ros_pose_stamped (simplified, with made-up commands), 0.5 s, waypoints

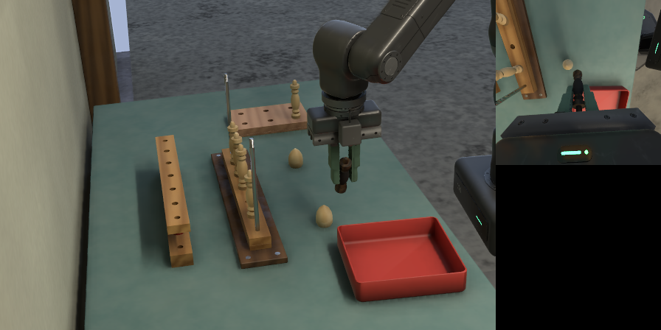R 436 146 116, 0 -6 -100, -99 -11 1, 19. Base. Camera 620 1335 736, -2 -90 -44, -100 5 -6
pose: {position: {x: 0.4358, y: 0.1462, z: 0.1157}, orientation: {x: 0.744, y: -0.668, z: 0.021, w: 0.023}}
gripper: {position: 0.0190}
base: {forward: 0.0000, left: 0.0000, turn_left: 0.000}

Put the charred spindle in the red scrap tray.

pose: {position: {x: 0.3870, y: 0.2364, z: 0.0961}, orientation: {x: 0.698, y: -0.631, z: 0.251, w: 0.227}}
gripper: {position: 0.0000}
base: {forward: -0.0001, left: 0.0001, turn_left: 0.000}
